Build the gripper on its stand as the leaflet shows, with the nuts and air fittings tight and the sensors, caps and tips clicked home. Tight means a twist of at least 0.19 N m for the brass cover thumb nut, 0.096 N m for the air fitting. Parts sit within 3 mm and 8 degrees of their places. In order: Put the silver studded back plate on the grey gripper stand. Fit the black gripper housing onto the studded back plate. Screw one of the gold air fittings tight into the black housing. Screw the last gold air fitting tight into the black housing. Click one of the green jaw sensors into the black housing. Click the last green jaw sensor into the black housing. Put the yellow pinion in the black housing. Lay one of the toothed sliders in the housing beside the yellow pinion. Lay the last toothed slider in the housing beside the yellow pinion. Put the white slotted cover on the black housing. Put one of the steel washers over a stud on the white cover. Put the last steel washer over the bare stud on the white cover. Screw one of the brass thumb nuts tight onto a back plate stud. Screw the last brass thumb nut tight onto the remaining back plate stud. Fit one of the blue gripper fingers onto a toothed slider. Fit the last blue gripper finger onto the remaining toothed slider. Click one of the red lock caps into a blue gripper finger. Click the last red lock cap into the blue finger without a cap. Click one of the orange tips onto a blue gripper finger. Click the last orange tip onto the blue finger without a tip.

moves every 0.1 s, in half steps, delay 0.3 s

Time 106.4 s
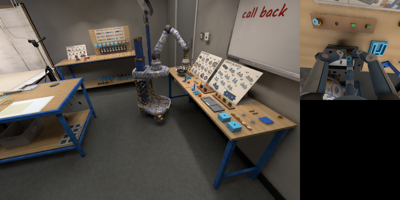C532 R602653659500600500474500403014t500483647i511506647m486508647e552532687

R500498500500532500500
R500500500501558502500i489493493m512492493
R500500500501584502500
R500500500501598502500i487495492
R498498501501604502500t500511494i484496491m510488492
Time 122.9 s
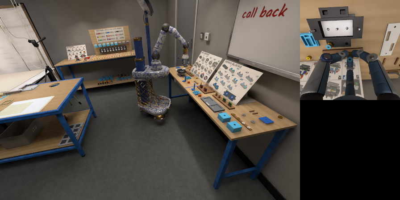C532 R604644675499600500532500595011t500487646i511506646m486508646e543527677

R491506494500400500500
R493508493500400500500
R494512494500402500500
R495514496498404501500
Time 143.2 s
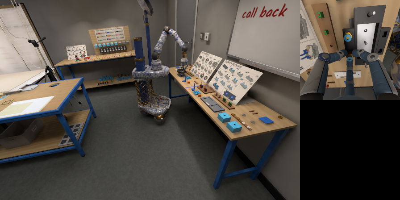C532 R600653672500600500410500543017t500483646i513507646m485508647e550535706

hold
R500500500500488500500i501501500
R500500500500466500500
R500500500499438498500
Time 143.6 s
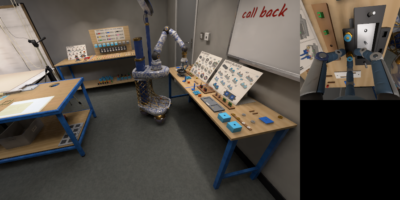C532 R600653672500600500410500543027t500479646i518510647m481511647e550535706

R499500498499412498500
R500498500499398498500
R500498500499392498500
R500498500499392498500
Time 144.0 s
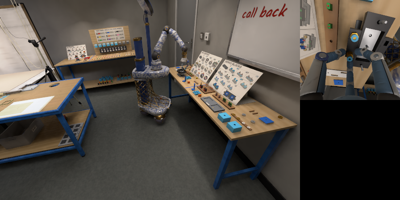C532 R600653672500600500400500509028t500479646i519511647m481511646e549534703

R500500500499394498500
R500498500499392498500
R500500500499392498500
R500500500499394498500
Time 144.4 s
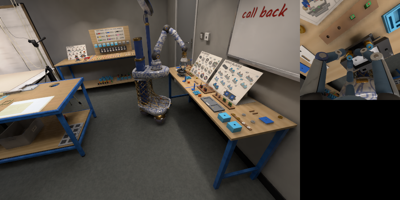C532 R600653672500600500425500433027t500479646i518511646m481511646e548531696

R500498500500394500500
R500498500500392500500
R500500500499392498500
R500500500499392498500
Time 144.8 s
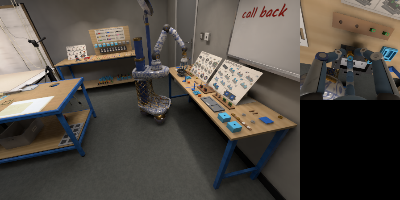C532 R600653672500600500498500400027t500479646i519511647m481511646e547530690

R500500500500392500500
R500500500500392500500
R499498498499394498500
R500498500499394498500
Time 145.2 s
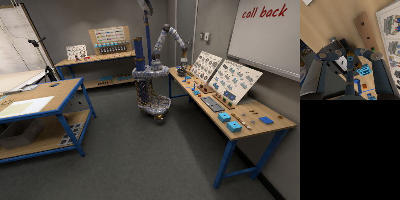C532 R600653672500600500572500431027t500479646i519511647m481511646e547529684

R502500499498392501500
R502500499498392501500
R500500500500394500500
R498500501500394500500
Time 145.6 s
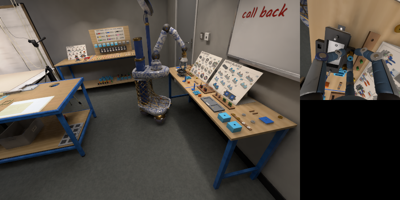C532 R600653672500600500600500506027t500479646i519511647m481511646e546529680

R500500500499392498500
R500500500499392498500
R500500500500392500500
R500500500498392501500
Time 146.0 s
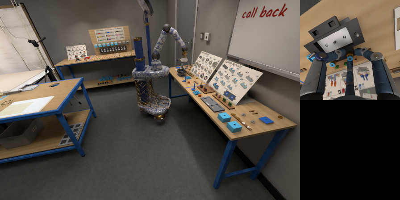C532 R600653672500600500563500577027t500479646i519511647m481511646e546529675

R500500500497392499500
R498500501499394498500
R500500500500394500500
R500500500498396501500
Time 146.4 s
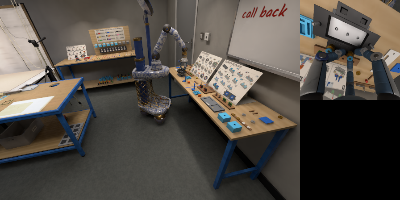C532 R601653672500600500486500599027t500479646i519511647m481511646e546529671

R500500500500404500500e499502487
R500500500500424500500t500504500i496498500m504498500
R500498500500452500500
R499498498500476500500t500504500i496497500m504498500
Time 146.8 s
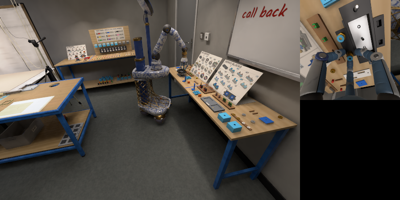C532 R601653673500600500419500559027t500479646i519511647m481511646e546530666

Rt500504500i495497500m504498500
R500500500500498500500t500504500m504498500
Rt500505500i495497500m504498500
Rt500501499i498499499m501499499
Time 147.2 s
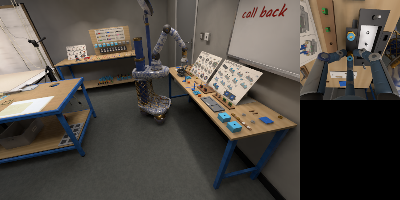C532 R600653672500600500405500530019t500483646i515509647m485509646e546530664

Rt500507496i489494494m510494494
Rt500514492i481489487m518489488
R500500500500512500500t500519490i476486483m523487484
R500500500500536500500t500518490i477487484
R500498500500564500500i478487484
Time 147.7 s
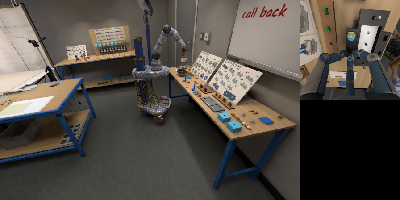C532 R601653672500600500404500530014t500485646i512507647m487507646e546530664

R500498500500590500500i477488484
R500498500502604499500m520486485
R500498500502608499500
R500500500500608500500
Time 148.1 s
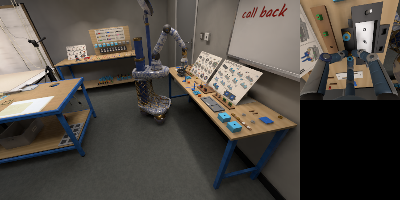C532 R601653672500600500416500554011t500486646i512506646m489508645e546530666

R500500500501608502500
R500498500501610502500
R500498500500608500500
R500498500502608499500
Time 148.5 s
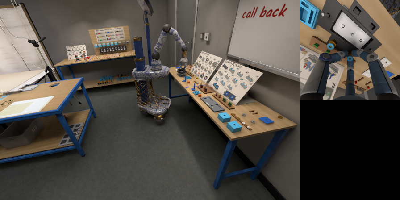C532 R601653672500600500481500598011t500486646i512506646m489508645e546529671

R500498500503610501500i476489484m519485486
R500500500501608502500
R500500500501608502500
R500498500500610500500
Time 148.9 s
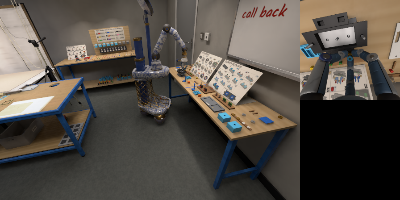C532 R601653672500600500560500580011t500486646i512506646m489508645e546529675

R499498498500608500500e501500528
R498500501502608499500
R500500500503610501500
R500498500501610502500
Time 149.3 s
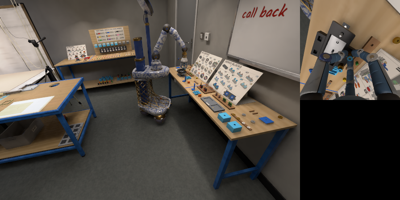C532 R601653672500600500600500509011t500486646i512506646m489507645e547529679

R500498500501608502500
R500500500501608502500
R499500498501608502500
R500500500500608500500
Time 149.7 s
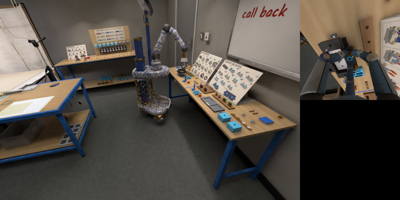C532 R601653672500600500573500432011t500486646i512506646m489507645e547529684

R500498500500608500500
R500498500501608502500
R500500500501610502500
R500500500501608502500e504510537
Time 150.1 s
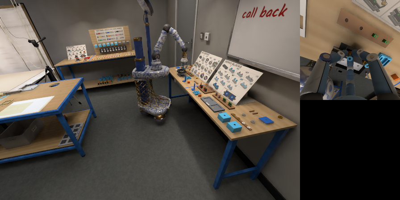C532 R600653672500600500499500400011t500486646i512506646m489507645e548530689

R500500500501608502500
R500500500499608503500i476490484m518484486
R499500498499608503500
R500500500501596502500
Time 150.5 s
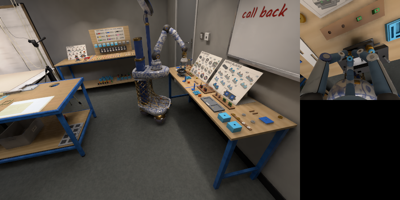C532 R600653672500600501426501433011t500486646i512506646m489507645e548531695

R500500500500574500500
R500500500500546500500i474493484m516482487
R499498498500520500500
Rt501517490i472495483m514481487
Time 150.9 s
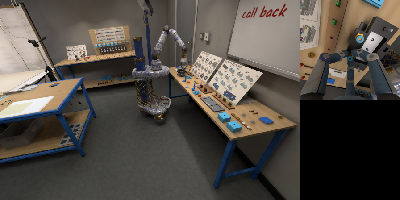C532 R600653672500600500400500506011t500486646i513504646m491508645e550534703

hold
hold
R499500498501510502500t501517490i472496483m513480486
R499500498501520502500
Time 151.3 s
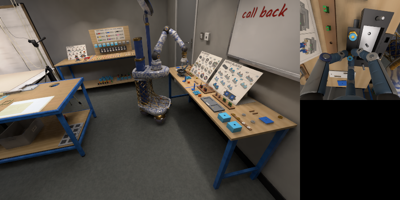C532 R600653672501600500404501527011t500486646i514503646m492509645e550535705

R499500498500522500500t501517490i471497483m513479486
R499500498500520500500e502508518
Rt501517490m512477486
R500500500500506500500t501518490i470498483m511476486
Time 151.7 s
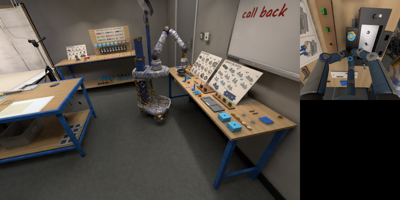C532 R601653672500600500406500535011t500486646i514503646m492509645e550535705

Rt501517490i470499483
Rt501517490m510475486
R497498499t501518490i469500483
Rt502518490m510474486
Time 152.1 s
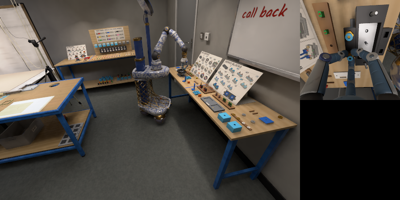C532 R601653672500600500409500541011t500486646i514503646m492509645e550536708

Rt501514493i476497487m510481490
Rt500505498i492499497m503494498
Rt500499500i500501500m499500500
Ri501501500m499500500
Rt500499500i501502500m498500500
Rt500499499i501502499m498500499
Rt500497499i503503500m496501499
Rt500497499
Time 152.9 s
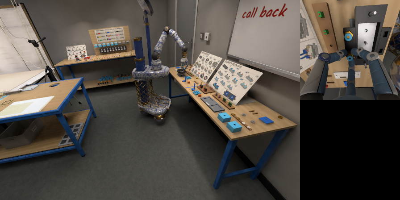C532 R600653672500600500409500541016t500483646i516503646m491511646e550536708

Rm498501500
Rt500499500i501503500m496500501
Rt500499501i500504500m496499501
Rm496499501
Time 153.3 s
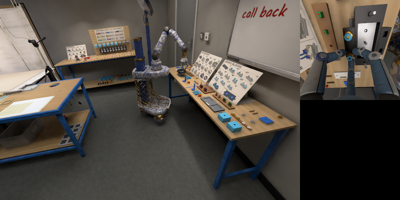C532 R600653672500600500409500542022t500480645i518505646m487512645e550536708

Ri500503501m497500501
Rm498500501
R500496500i500501500
R500480500e493500511
R502462499500496500500i499500500e483496518
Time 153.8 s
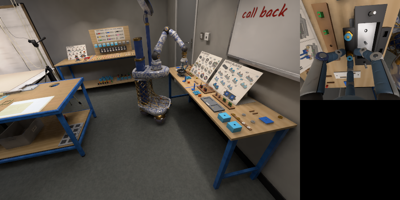C532 R600653672500600500409500542026t500479646i518510647m483511646e550536708

R507448496500478500500t500503499i495497498m504497498e477488500
R514442492500456500500t500501500i499500500m500499500
R523460488500432500500
R528482485497414499500i502501501m499501501
